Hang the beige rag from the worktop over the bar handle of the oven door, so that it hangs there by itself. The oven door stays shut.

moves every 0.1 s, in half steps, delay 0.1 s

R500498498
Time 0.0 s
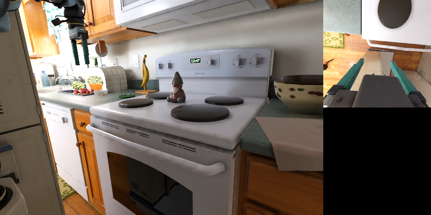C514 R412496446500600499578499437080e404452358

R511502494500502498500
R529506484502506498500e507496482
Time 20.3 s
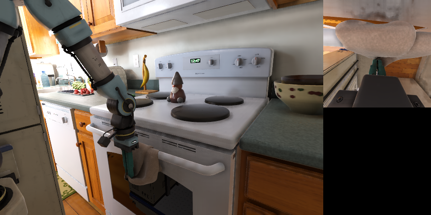C514 R467592377500600500577500437003e430455341

hold
hold
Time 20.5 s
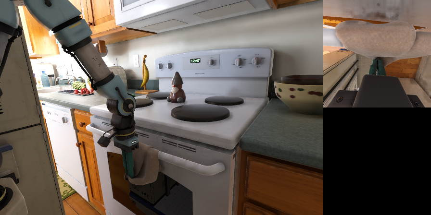C514 R467592377500600500577500437003e430455341

hold
hold
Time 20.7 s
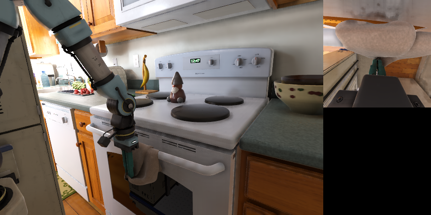C514 R467592377500600500577500437003e430455341

hold
hold
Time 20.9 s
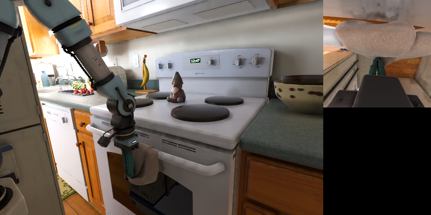C514 R467592377500600500577500437003e430455341

hold
hold
R500500500500500500540
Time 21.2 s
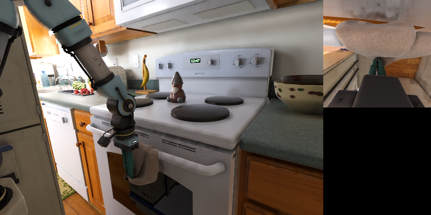C514 R467592377500600500577500437003e430455341

R500500500500500500540
R500498500500500500540
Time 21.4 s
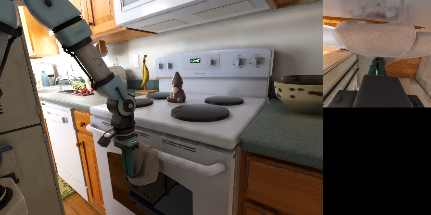C514 R467592377500600500577500437009e430455341

R500498498500500500540
R500498498500500500537
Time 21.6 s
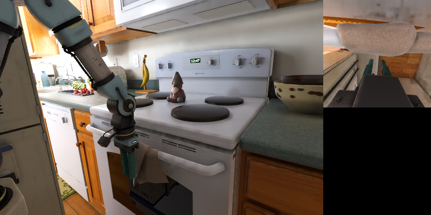C514 R468592377500600500577500437027e430455341

hold
hold
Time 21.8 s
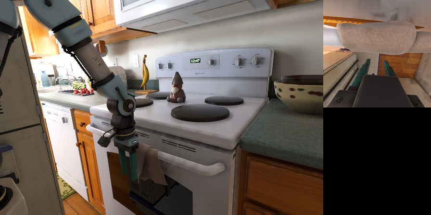C514 R468592377500600500577500437045e430455341

hold
hold
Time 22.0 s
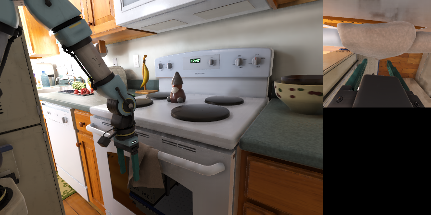C514 R468592377500600500577500437060e430455341

hold
R497494496
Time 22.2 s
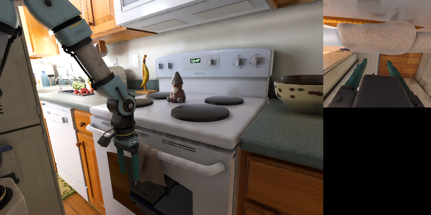C514 R468592377500600500577500437060e430455341

R489480486
R479460476
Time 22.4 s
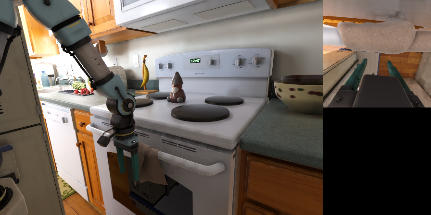C514 R467591376500600500577500437060e429455341

R474438471
R473420469
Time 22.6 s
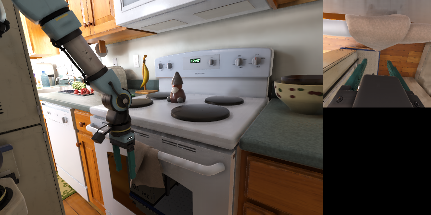C514 R465586373500600500577500437060e424452338

R479406476
R487398486500500500500
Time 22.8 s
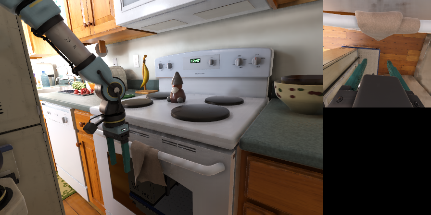C514 R462577370500600500577500437060e414449334

R495394495
R500398498
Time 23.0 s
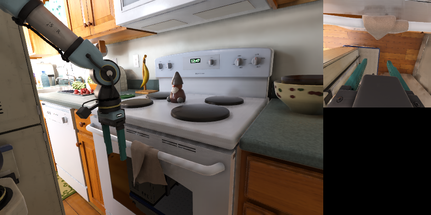C514 R461565369501600500577500437060e402447332

R500406500
R500418500
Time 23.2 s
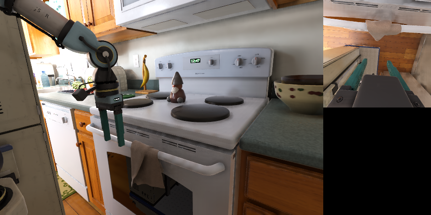C514 R461554369500600500577500437060e393446330

R500440500
R500462500
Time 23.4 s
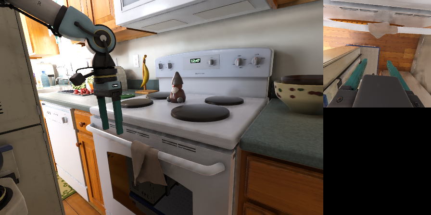C514 R461546369501600500577500436060e388446330

R500482500
hold
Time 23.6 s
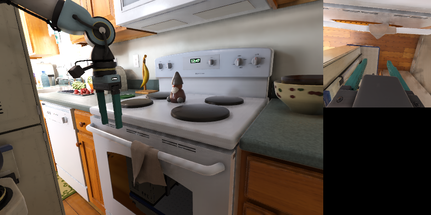C514 R461542369500600500577500437060e386446329

hold
hold
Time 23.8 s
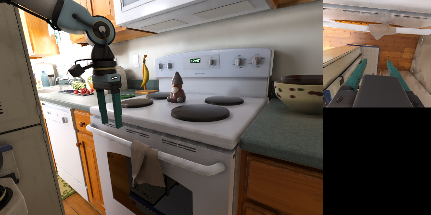C514 R461542369500600500577500437060e386446329

hold
R500500500
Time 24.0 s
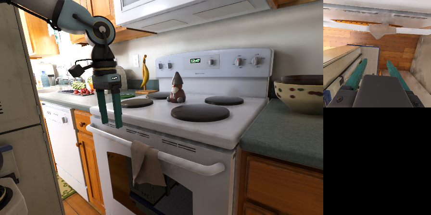C514 R461543369500600500577500437060e386446329

hold
hold
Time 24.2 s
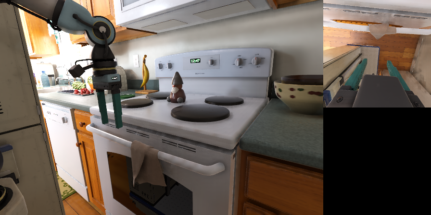C514 R461543369500600500577500436060e386446329

hold
hold
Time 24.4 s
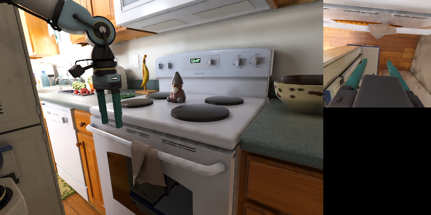C514 R461543369500600500577500437060e386446329

hold
hold
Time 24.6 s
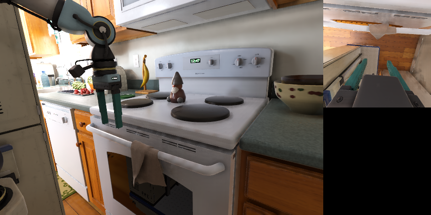C514 R461543369500600500577500437060e386446329

done
